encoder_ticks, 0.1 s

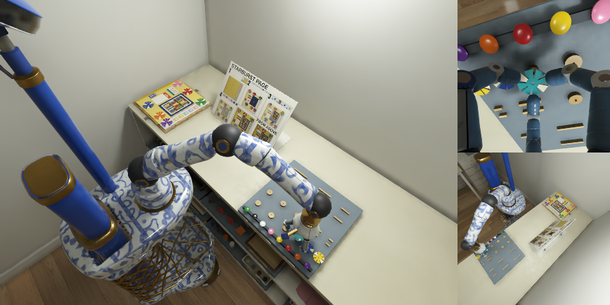R joints 42 53 -31 72 28 62 -120, 353 -496 53, 0 0 -100, 71 70 0, 34, tips 0 -26 132, 21 12 133, -21 12 132. Torso joints 489. Base. Camera -65 -560 983, 42 45 -79, 73 -69 0
2527,2653,1695,2863,2361,2757,680,34,0,-26,132,21,12,133,-21,12,132,489,0,0,2048

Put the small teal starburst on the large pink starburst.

2525,2650,1695,2867,2361,2755,680,30,0,-25,132,19,11,131,-19,11,131,489,0,4,2048
